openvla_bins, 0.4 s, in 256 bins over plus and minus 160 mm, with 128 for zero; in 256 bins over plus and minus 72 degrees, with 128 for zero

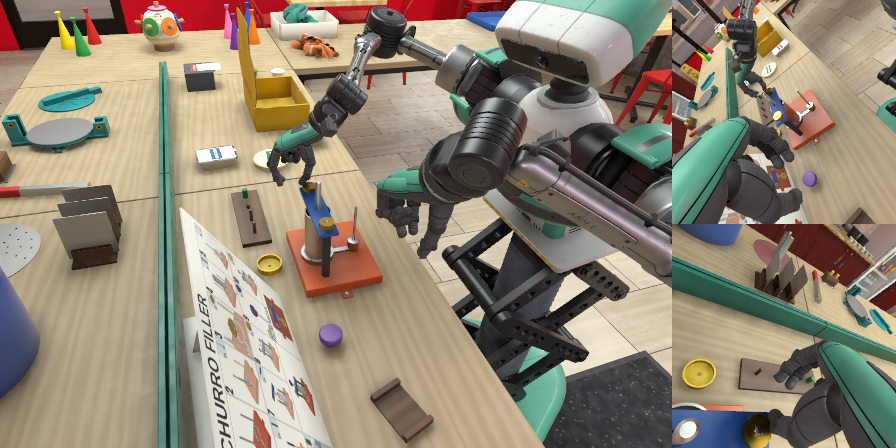R -93 -96 953, -4 80 60, -99 -11 8, 31, tips 14 28 123, 24 75 126, 7 74 125, -10 40 66, -21 39 59. L 107 19 587, -4 79 62, 33 59 -74, 30, tips 15 -24 125, 24 -69 125, 7 -69 125, -10 -40 66, -21 -39 60. Base. Camera 690, 4 -78 -62

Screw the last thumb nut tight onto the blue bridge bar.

141 134 121 128 128 128 115 129 123 129 128 128 128 128 128 128 128 128 128 128 128 128 128 128 128 128 128 128 80 128 128 128 128 128 128 128 128 128 128 128 128 128 128 128 128 128 128
